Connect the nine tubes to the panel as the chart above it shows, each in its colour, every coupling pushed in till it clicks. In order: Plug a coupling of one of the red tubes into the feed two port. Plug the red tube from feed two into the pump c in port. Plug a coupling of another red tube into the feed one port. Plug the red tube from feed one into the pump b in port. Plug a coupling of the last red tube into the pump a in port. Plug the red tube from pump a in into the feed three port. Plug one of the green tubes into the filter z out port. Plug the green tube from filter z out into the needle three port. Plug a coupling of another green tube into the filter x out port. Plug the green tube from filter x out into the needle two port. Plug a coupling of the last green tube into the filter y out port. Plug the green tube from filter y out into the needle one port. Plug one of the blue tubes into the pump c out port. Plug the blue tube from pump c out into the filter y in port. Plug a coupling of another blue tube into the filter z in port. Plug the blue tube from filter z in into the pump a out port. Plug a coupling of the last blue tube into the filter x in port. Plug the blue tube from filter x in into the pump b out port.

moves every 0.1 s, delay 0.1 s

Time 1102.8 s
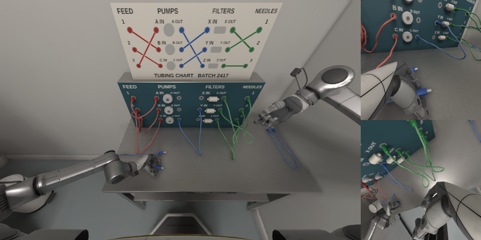C546 R575584331408520467514597522017t516527622i517574624m507547580r489543572e651570264 L471670318563577489483500401017t516472621i517426623m507453580r489456571e363602260 E500546

Lt500499501i500501501
Lt501496501i501504501
Li501505500
Lt501496500i501505500
Lt501496501i500505500
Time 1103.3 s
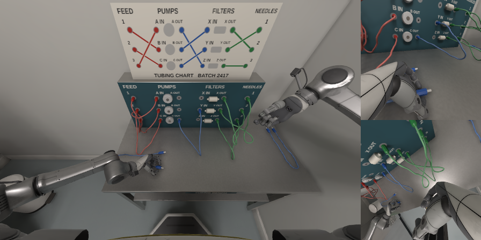C546 R575584331408520467514597522017t516527622i517574624m507547580r489543572e651570264 L470670318563577489483500401012t516470622i518430624m507453580r489456571e363602259 E500546

Lt501496500i500505500
Lt501496501i500505500
Lt501496500i501505500
Lt500500501i500501500
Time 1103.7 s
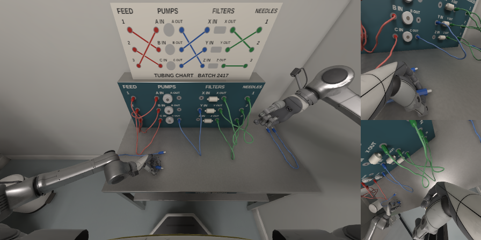C546 R575584331408520467513597522017t516527622i517574624m507547580r489543572e651570264 L470670318563577489483500401005t517465622i519435624m507453580r489456571e363602259 E500546

Lt501490497i502510495m500500499r500500499
Lt502481493i504519489m500500496r500500497
Lt503474489i505525485
Lt503475489m500500497r500500497
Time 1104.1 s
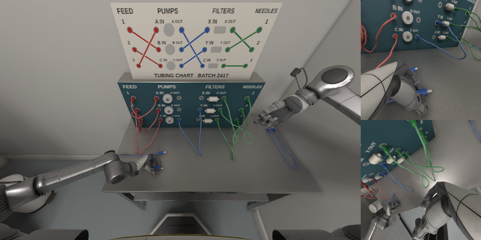C546 R575584331408520467513597522017t516527622i517574624m507547580r489543572e651570264 L470670318563577489483500401002t517464622i519438623m507453578r489456570e363602259 E500546

Lt503475490i505523486m500500497r500500497
Lt503475490m500500497r500500497
L500496499t503475490m500500497r500500497
L501491498t503475490m500500497r500499497
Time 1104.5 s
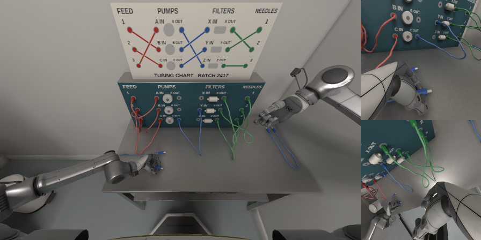C546 R575584331408520467513597522017t516527622i517574624m507547580r489543572e651570264 L470670318563577489483500401002t517463621i519438623m507453574r489456566e363602259 E500546

L505481495t502478491i504521487m500500497r500499497
L509472490t501483494i503516491m500500497r500499497
L514462486499500499500t501489496i502511494m500500497r500499497
L517455485496499498500t501487495i501513493m500499497
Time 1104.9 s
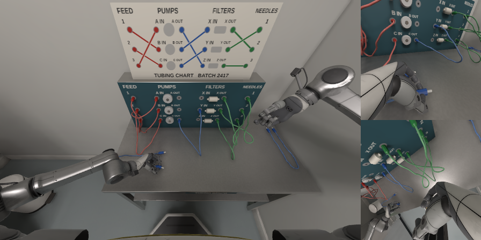C547 R575584331408520467514597522017t516527622i517574624m507547580r489543572e651570263 L473663316563577489484500401002t517463622i521438623m507453570r489455562e362601257 E500546

L516450487491498496500t502484494i501516491r500499499
L515446489486497493500t502481493i502518490m500499499
L514442491483496491500t502479492i501520488
L513440491480495490500t503477490i499522486
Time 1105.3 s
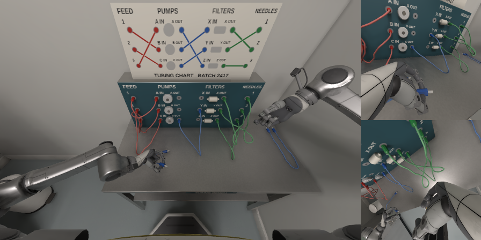C546 R575584331408520467513597522017t516527622i517574624m507547580r489543572e651570264 L479643311568571483487489402002t517463622i525438623m507452567r489454560e362599260 E500546

L510437493479495490500t503475489i502523485
L508436496479494489500t503475489
L505435500478493489500t504476490
L502434503478492488500t503476490
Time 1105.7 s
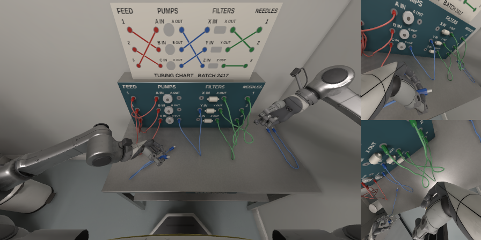C547 R575584331408520467513597522017t516527622i517574624m507547580r489543572e651570263 L484617308579554471492463407002t518463621i519438623m507451567r489454560e361592269 E500546

L501433504478492488500t503476490
L500433504478492488500t503476490e499475517
L498436506478491487500t503476490
L495440509479490486500t503476490
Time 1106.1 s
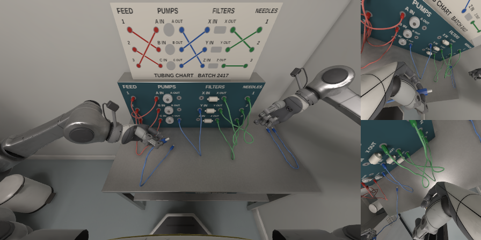C547 R575584331408520467513597522017t516527622i517574624m507547580r489543572e651570263 L486589309590531468494437423002t517463621i520438623m507451567r489454560e361582277 E500546

L491443512481489486500t503476490
L489445514482489486500t503476490
L490450513484489486500t503476490
L491454512485489487500t503476490
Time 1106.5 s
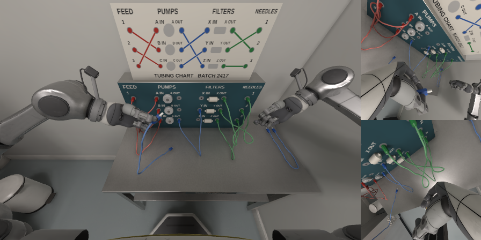C547 R575584331408520467513597522017t516527622i517574624m507547580r489543572e651570263 L483564314597506477492419442002t517463621i520438623m507451567r489454560e359574278 E500546

L493460509488489489500t503476490
L495466506491490491500t503476490
L497476504494493493500t503476490
L498484502497496496500t504476490
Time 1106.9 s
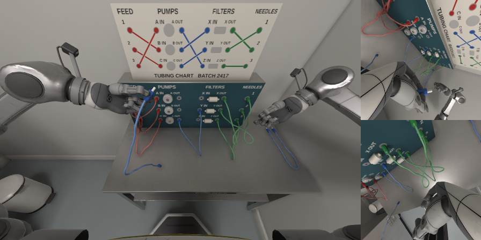C547 R575584331408520467513597522017t516527622i517574624m507547580r489543572e651570263 L480546319599488495487411456002t517463621i520438623m507451567r489454560e357567278 E500546

L498492501499498498500t504476490
Lt504476490
L499499499500500499500t504476490i504523486
Lt504476490
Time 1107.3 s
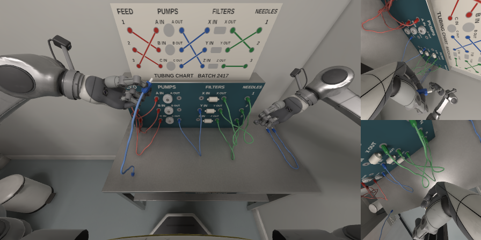C547 R575584331408520467514597522017t516527622i517574624m507547580r489543572e651570263 L480543319599485497485411457002t517463621i520438623m507451567r489454560e357566277 E500546

Lt504476490
hold
hold
hold
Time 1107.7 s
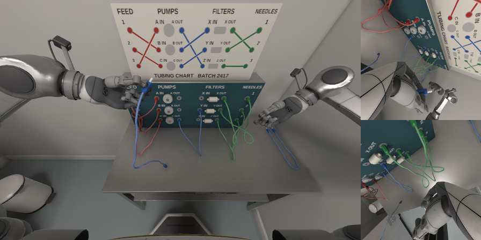C547 R575584331408520467514597522017t516527622i517574624m507547580r489543572e651570263 L480543319599485497485411457002t518463621i520438623m507451567r489454560e357566277 E500546

hold
hold
hold
hold
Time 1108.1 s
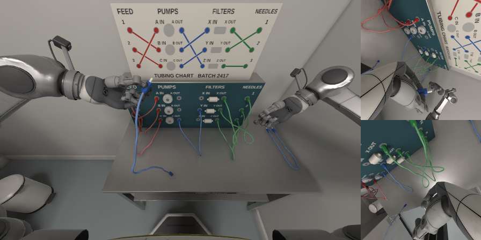C547 R575584331408520467514597522017t516527622i517574624m507547580r489543572e651570263 L480543319599484497485411457002t518463621i520438623m507451567r489454560e357566277 E500546

hold
hold
hold
hold
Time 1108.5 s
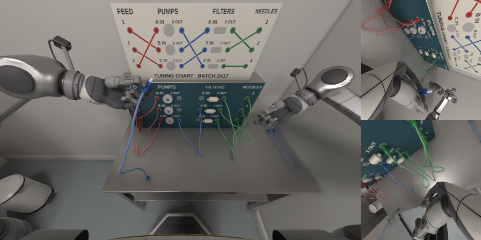C547 R575584331408520467514597522017t516527622i517574624m507547580r489543572e651570263 L480543319599484497485411457002t518463621i520438623m507451567r489454560e357566277 E500546

hold
hold
hold
hold
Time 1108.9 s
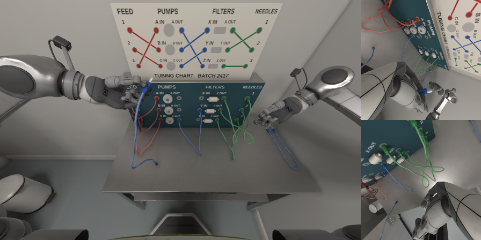C547 R575584331408520467514597522017t516527622i517574624m507547580r489543572e651570263 L480543319599484497485411457002t518463621i520438623m507451567r489454560e357566277 E500546

hold
hold
hold
hold
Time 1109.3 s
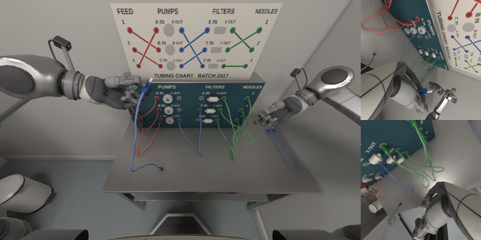C547 R575584331408520467514597522017t516527622i517574624m507547580r489543572e651570263 L480543319599484497485411457002t518463621i520438623m507451567r489454560e357566277 E500546

hold
hold
hold
hold
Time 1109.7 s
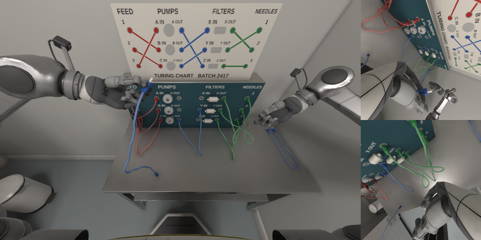C547 R575584331408520467514597522017t516527622i517574624m507547580r489543572e651570263 L480543319599485497485411457002t518463621i520438623m507451567r489454560e357566277 E500546

hold
hold
hold
hold
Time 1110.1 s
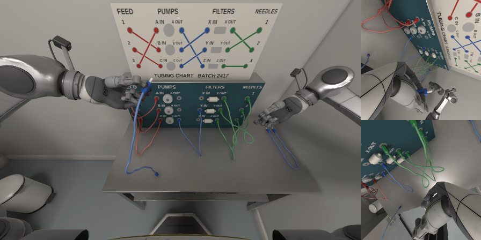C547 R575584331408520467514597522017t516527622i517574624m507547580r489543572e651570263 L480543319599485497485411457002t518463621i520438623m507451567r489454560e357566277 E500546

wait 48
Lt506475490
hold
hold
hold
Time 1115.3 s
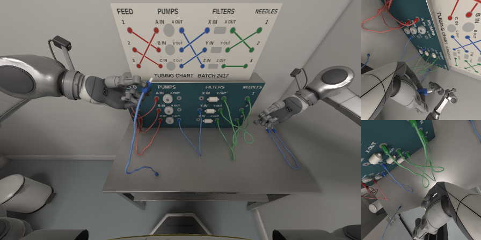C547 R575584331408520467514597522017t516527622i517574624m507547580r489543572e651570263 L480543319599485497485411457002t518463622i519438624m507451567r489454560e357566277 E500546

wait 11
Lt506476489
hold
hold
hold
hold
hold
hold
hold
hold
hold
hold
L506502501499497500500
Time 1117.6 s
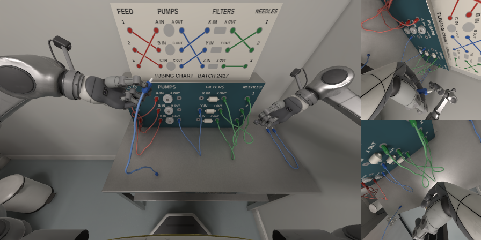C547 R575584331408520467514597522017t516527622i517574624m507547580r489543572e651570263 L480543319599485497485411457002t518463622i519438624m507451567r489454560e357566277 E500546

L514505505497493500500
L527509510495488500500t506476489
L537513515493483500500t506476490
L543517518492480499500t506476490
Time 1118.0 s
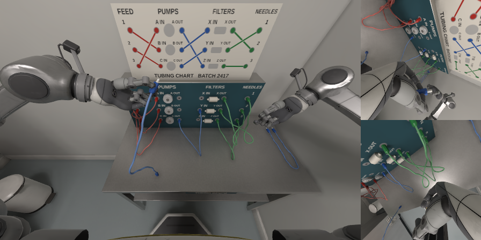C546 R575584331408520467514597522017t516527622i517574624m507547580r489543572e651570263 L486545323598484507488409459002t518463621i519438624m507451567r489454560e359562283 E500546

L542520520491479499500t506476490
L536525522491480500500t506476489
L529532524492481500500t506476489
L523539526492482500500t506476489
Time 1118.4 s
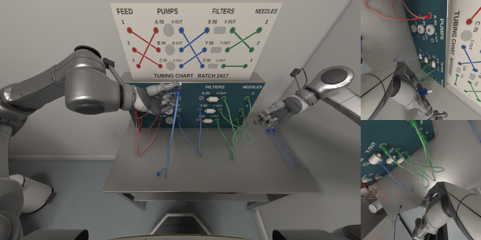C547 R575584331408520467513597522017t516527622i517574624m507547580r489543572e651570263 L502554333592485535496405468002t518463622i519438624m507451567r489454560e375559305 E500546

L519544527492483500500t506476490
L516547527493485501500t506476490
L514549526493487502500t506476490
L512551522493490503500t507476490i505523485
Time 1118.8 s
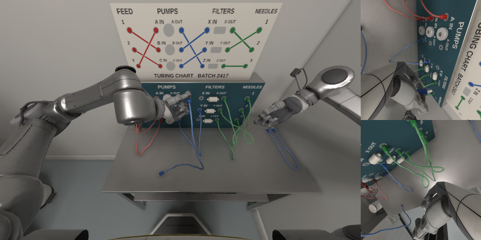C547 R575584331408520467514597522017t516527622i517574624m507547580r489543572e651570263 L511572345582489557502402478002t518463622i519438624m507451567r489454560e391572315 E500546

L508553519494494505500t507476490e517526500
L506556517495497506500t506476489i505523485e511521498
L504555516495498507500t506476489
L504555517495499506500t506476489
